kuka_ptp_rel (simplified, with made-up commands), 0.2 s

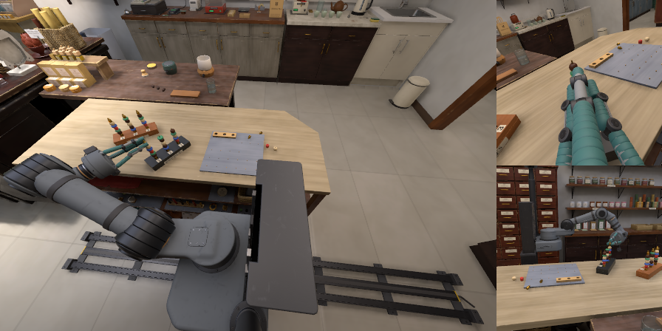R joints -4 22 63 81 -118 128 70, 447 -356 148, -63 -78 0, -68 55 50, 16. Torso joints 677. Camera -53 96 661, 6 -59 -81, -100 -10 0

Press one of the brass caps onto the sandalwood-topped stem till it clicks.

PTP_REL {A1 0.10, A2 -0.01, A3 0.53, A4 -0.16, A5 0.16, A6 -0.27, A7 0.51}
GRIP(8.6)
